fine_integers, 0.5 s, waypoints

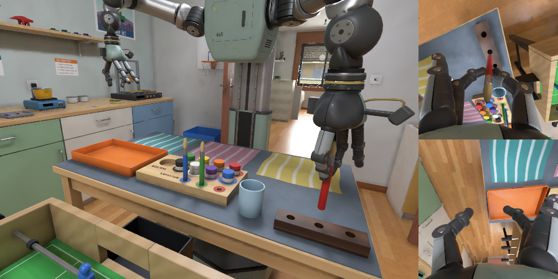R 479 -338 270, 1 1 -100, -15 99 1, 56, tips 0 -38 145, 23 99 132, 0 36 147, -23 99 132. L 569 499 149, -4 2 -100, 96 -26 -5, 8, tips 0 15 144, 23 -84 143, 0 -11 146, -23 -81 144. Base. Camera 1013 542 318, -77 -56 -29, -59 80 2
47909,-33783,27037,-2391,31254,107,5574,0,-3756,14505,2303,9942,13200,0,3588,14667,-2303,9946,13197,56920,49945,14948,-24616,-18844,364,833,0,1527,14417,2303,-8389,14316,0,-1076,14600,-2303,-8103,14424,0,0,0

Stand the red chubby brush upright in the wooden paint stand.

47902,-33776,27042,-2163,31317,69,5625,0,-3815,14505,2303,10331,12813,0,3623,14671,-2303,10333,12812,57208,43614,17740,-24655,-18710,405,0,0,409,13968,2303,-8885,13971,0,694,13805,-2303,-8071,14440,-42,2,-1
